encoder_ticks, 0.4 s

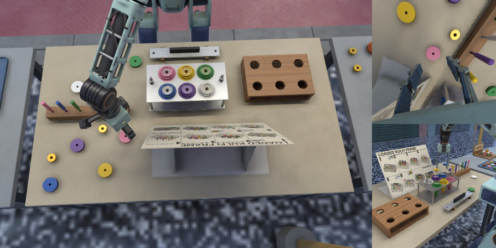R joints 3 55 -24 76 25 55 14, 600 -179 97, -1 1 -100, -73 -68 0, 69. Torso joints 404. Base. Camera 907 18 1022, -32 2 -95, 4 100 1
2084,2679,1772,2910,2331,2674,2208,69,404,0,0,2048

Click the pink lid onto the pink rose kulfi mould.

2099,2718,1784,2892,2340,2644,2200,69,404,0,0,2048
